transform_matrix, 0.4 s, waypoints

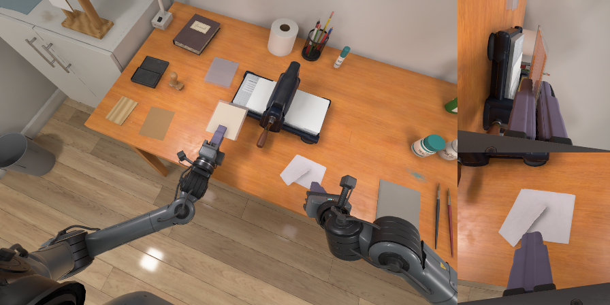R 430 -159 123, 62 17 -77, 26 -97 0, 0. L 513 170 92, 100 -1 -6, 6 0 100, 6. Base. Head 22 69. Camera 212 21 754, 33 14 -93, 38 -93 0
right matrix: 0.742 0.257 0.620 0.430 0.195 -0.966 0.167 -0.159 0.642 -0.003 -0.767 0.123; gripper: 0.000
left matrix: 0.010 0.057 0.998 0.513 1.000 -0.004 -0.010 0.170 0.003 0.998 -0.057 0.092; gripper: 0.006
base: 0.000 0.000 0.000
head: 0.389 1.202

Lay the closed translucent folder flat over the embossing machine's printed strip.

right matrix: 0.742 0.257 0.619 0.431 0.195 -0.966 0.167 -0.159 0.641 -0.003 -0.767 0.124
left matrix: 0.065 0.054 0.996 0.627 0.998 -0.007 -0.065 0.171 0.004 0.999 -0.055 0.088; gripper: 0.001
